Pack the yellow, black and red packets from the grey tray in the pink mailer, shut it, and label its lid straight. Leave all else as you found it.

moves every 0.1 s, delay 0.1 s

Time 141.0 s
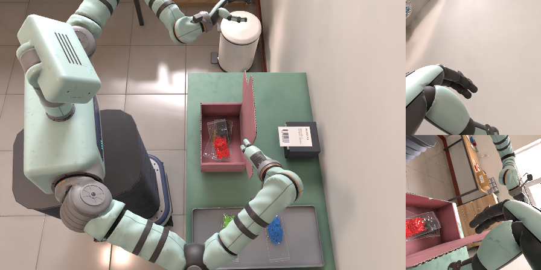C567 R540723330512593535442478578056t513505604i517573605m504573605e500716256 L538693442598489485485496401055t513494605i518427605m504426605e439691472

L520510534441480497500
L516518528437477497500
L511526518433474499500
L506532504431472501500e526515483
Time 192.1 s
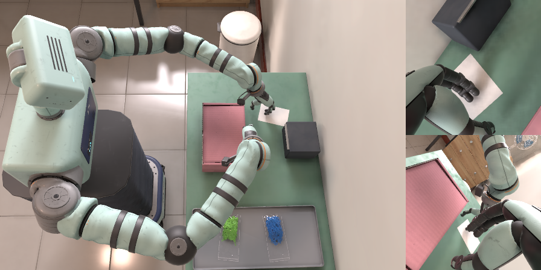C567 R541739346517599503500497600040t513513604i518565605m504566605e490702266 L559781396487599499403487522041t512488604i518434606m504434605e476725434

L498502500
hold
hold
L499498499i500501499
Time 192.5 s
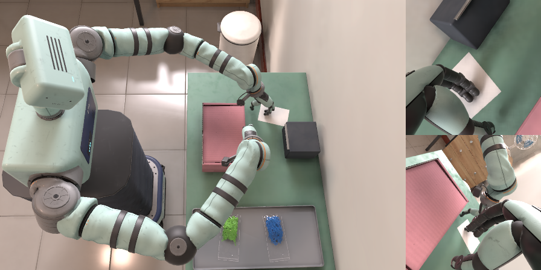C567 R541739346517599503500497600040t513513604i518565605m504566605e490702266 L559782396487599500403487522041t512488604i518434606m504434605e476725433

L499496499m499501500
L499494500
L499493500
L499491500
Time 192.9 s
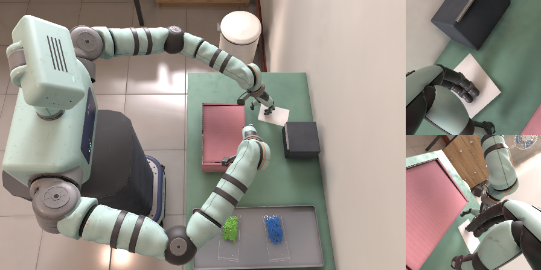C567 R541739346517599503500497600040t513513604i518565605m504566605e490702266 L559781396487599500403487522040t512488604i518435605m503435605e476725434

L499489500
L499488499
L500488499m501500500
L500488500
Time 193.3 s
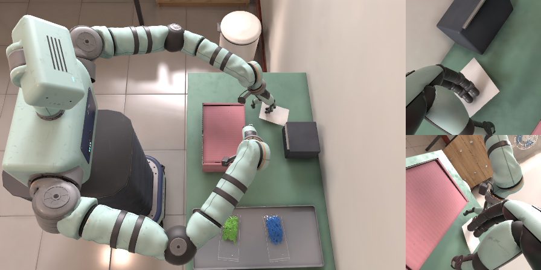C567 R541739346517599503500497600040t513513604i518565605m504566605e490702266 L560777396487599500403487522040t512488604i518435605m503435605e477723434

L500489500m501499500
L499493499
hold
hold
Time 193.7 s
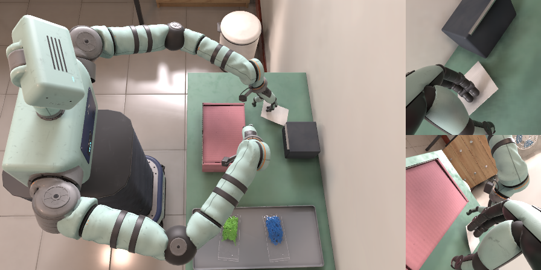C567 R541739346517599503500497600040t513513604i518565605m504566605e490702266 L560774396487599500403487522040t512488604i518435605m504434605e477722435

L499493499499500496500
L500489499498500491500
L501488500497500489500
L500489500497500490500
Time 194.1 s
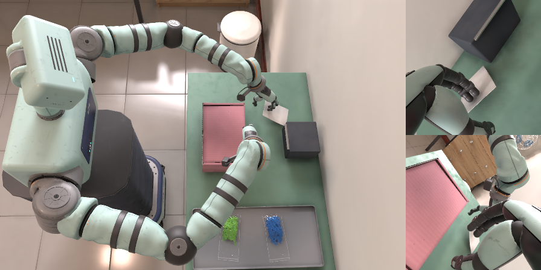C567 R541739346517599503500497600040t513513604i518565605m504566605e490702266 L561770396500600497403500522040t512488604i518435605m504434605e475722439

L501489499497500490500
L502490498497500489500
L502490499497500488500
L502490499497500488500
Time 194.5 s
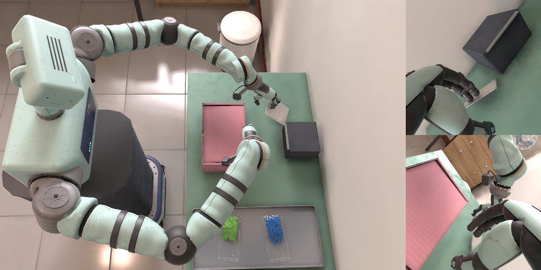C567 R541739346517599503500497600040t513513604i518565605m504566605e490702266 L563766395517598493404518522040t512488604i518435605m504434605e471724443

L503490498497500488500
L503492499497500489500
L501494499498500493500
hold
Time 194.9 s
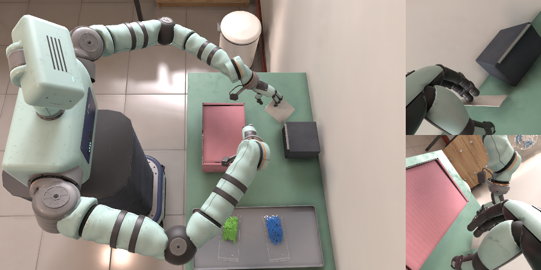C567 R541739346517599503500497600040t513513604i518565605m504566605e490702266 L565764395529595490407530521040t512488604i518435605m504434605e468728445

hold
hold
hold
hold
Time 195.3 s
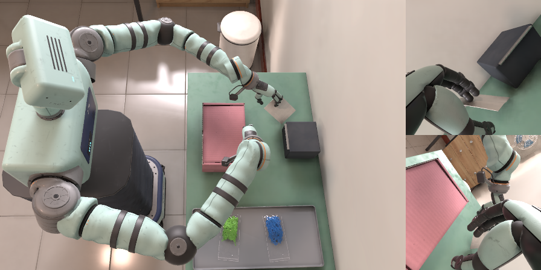C567 R541739346517599503500497600040t513513604i518565605m504566605e490702266 L565764395529595490407531521040t512488604i518435605m504434605e468728445

L499499501500505497500
L499499502499509494500
L498499503499510493500
L498500503499510493500
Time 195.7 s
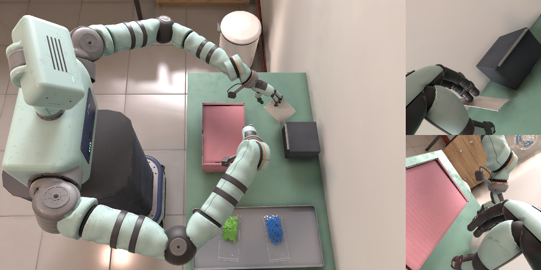C567 R541739346517599503500497600040t513513604i518565605m504566605e490702266 L565764395534593486412537531040t512488604i518435605m504434605e466727448

L499499502499511493500
L499499501499511493500
L499499502499511493500
L498499502499510493500
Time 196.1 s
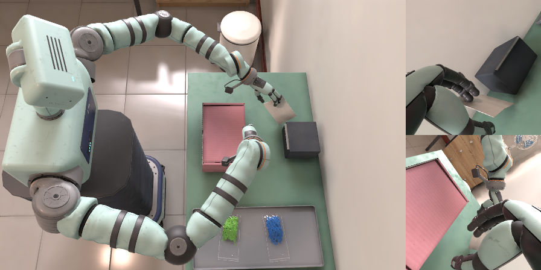C567 R541739346517599503500497600040t513513604i518565605m504566605e490702266 L565765396541589478423546544040t512488604i518435605m504434605e466723451

L499498503
hold
hold
hold
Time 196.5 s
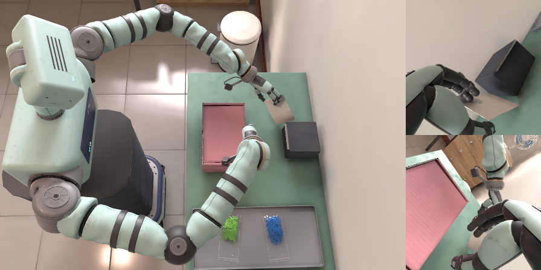C567 R541739346517599503500497600040t513513604i518565605m504566605e490702266 L566765397543587476427549547040t512488604i518435605m504434605e467719452

hold
hold
L497498496
hold
hold
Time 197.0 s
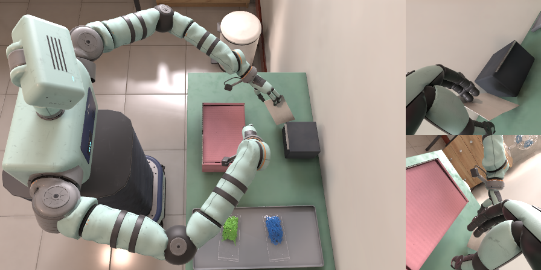C567 R541739346517599503500497600040t513513604i518565605m504566605e490702266 L565765397543587476427549547040t512488604i518435605m504434605e467719451

L497497498
hold
hold
L498496501
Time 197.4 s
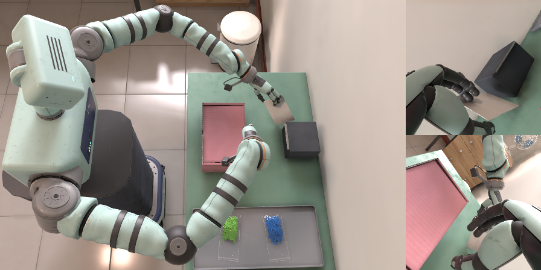C567 R541739346517599503500497600040t513513604i518565605m504566605e490702266 L565764397543587476427549547040t512488604i518435605m504434605e467720452

L498493504e502490501
L498492505e502488502
L497492505
L497493504
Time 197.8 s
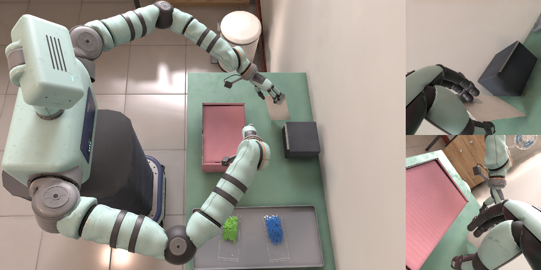C567 R541740346517599503500497600040t513513604i518565605m504566605e490702266 L565762399543587476427549547040t512488604i518435605m504434605e467716453

L498493504
hold
L498497499
hold
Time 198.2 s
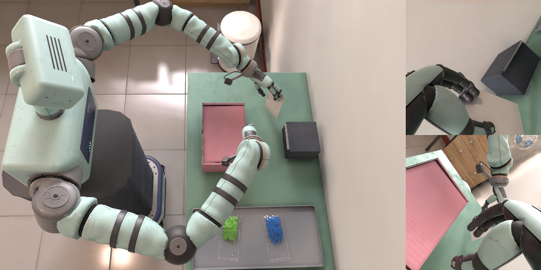C567 R541739346517599503500497600040t513513604i518565605m504566605e490702266 L565761401543587476427549547040t512488604i518435605m504434605e466714454

hold
hold
hold
hold
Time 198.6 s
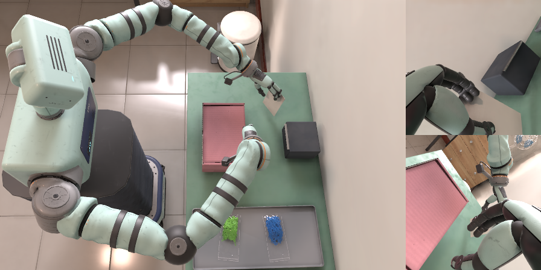C567 R541739346517599503500497600040t513513604i518565605m504566605e490702266 L565761401543587476427549547040t512488604i518435605m504434605e466714454

hold
hold
hold
hold
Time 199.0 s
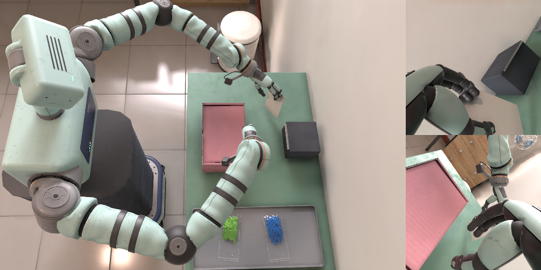C567 R541739346517599503500497600040t513513604i518565605m504566605e490702266 L565761401543587476427549547040t512488604i518435605m504434605e466714454

L499498503502501506500t501501501i500498501m499499500
L501497507504501512500t501507501i500492501m499493500
L502496508504502514500t501509500i500490500m500491500
L502497509504502515500m500492500
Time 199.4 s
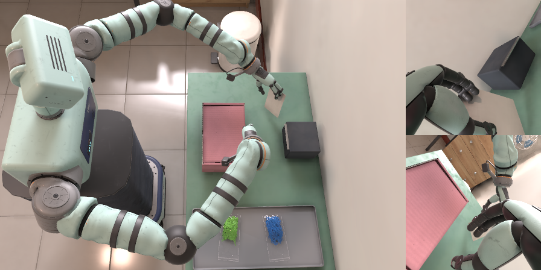C567 R541739346517599503500497600040t513513604i518565605m504566605e490702266 L566761404529593479421536550052t513493605i518428606m503429605e469712452

L502498510504501514500
L501500511504501513500t500502500
L500501513501501511500
L500503514499501508500
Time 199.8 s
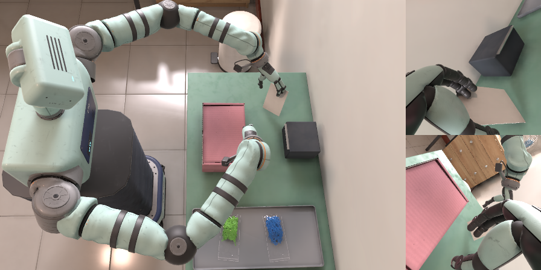C567 R541739346517599503500497600040t513513604i518565605m504566605e490702266 L566762410508598481417517553060t513497604i518425605m503424605e473711447

L500505515498501507500
L501506515498501507500
L499507514498501506500
L497507513499500505500
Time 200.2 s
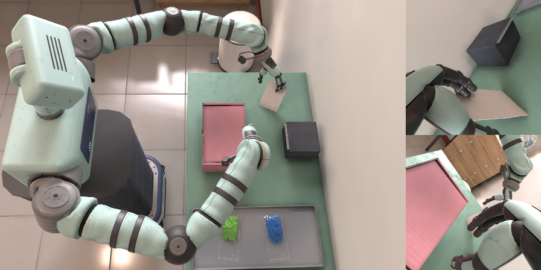C567 R541739346517599503500497600040t513513604i518565605m504566605e490702266 L566766417498597477417511554060t513497605i518425605m503424605e476713441

L495508514500499503500
L493510513501498501500
L491510513501498501500
L490509512501498501500
